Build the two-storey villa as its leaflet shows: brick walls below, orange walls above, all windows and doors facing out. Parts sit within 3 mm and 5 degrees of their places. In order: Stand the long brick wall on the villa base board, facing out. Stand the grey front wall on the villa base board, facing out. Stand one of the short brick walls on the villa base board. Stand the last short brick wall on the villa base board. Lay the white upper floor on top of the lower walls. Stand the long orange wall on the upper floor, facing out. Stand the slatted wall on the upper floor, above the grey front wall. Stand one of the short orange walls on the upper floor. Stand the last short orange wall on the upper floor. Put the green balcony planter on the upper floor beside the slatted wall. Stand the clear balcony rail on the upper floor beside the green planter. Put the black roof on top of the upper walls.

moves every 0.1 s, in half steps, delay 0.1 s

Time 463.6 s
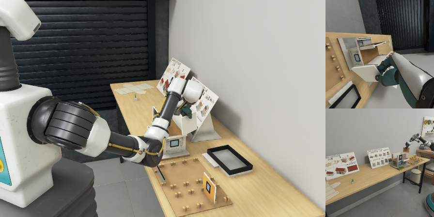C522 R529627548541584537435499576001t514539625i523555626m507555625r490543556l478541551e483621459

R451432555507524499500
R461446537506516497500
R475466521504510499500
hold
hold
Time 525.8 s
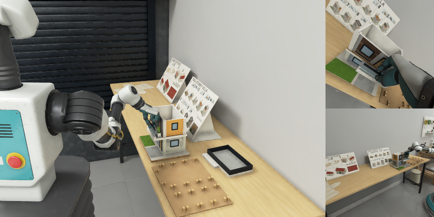C522 R486655573505600500594495532000t515539624i524553626m506552626r490543556l478542551e446627487

R497500497
R499500499
hold
hold
hold
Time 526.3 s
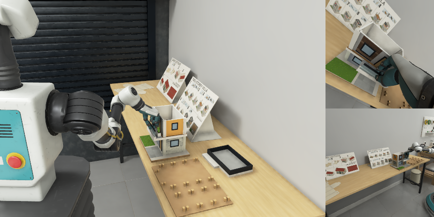C522 R486656573505600500594495532000t515539624i524553626m506552626r490543556l478542551e446627487

R497496497
R494496497t500508497i499496499m500496498
Rt500503499i500499499m500498499
Rt500499500i500501500m500501500
R497496497t500497500i500503500m500503500
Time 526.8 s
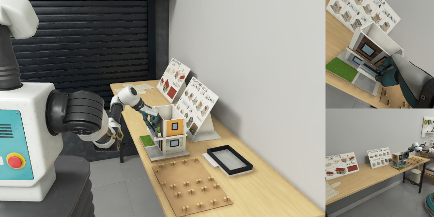C522 R485656573505600500594495532000t515538624i524553626m507553626r490543556l478542551e446627487

Rt500495500i500505500m500505500
Rt500493500i500507500m500508500r500498504l500498504
Rt500497500m500506500r500499503l500499503
Ri500503500r500498506l501498506
Rm500503500r500499504
